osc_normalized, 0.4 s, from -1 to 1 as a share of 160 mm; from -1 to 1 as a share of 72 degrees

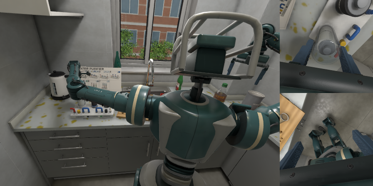R 281 -249 460, 0 0 -100, -48 -88 0, 110. L 307 724 169, 0 0 -100, -77 -64 0, 58. Base. Camera -428 116 686, 85 17 -50, 24 -97 7

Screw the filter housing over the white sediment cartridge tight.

[0.000, 0.000, 0.000, 0.000, 0.000, 0.000, -1.00, 0.002, 0.004, 0.002, 0.000, 0.000, -0.631, 0.15, 0.000, 0.000, 0.000]
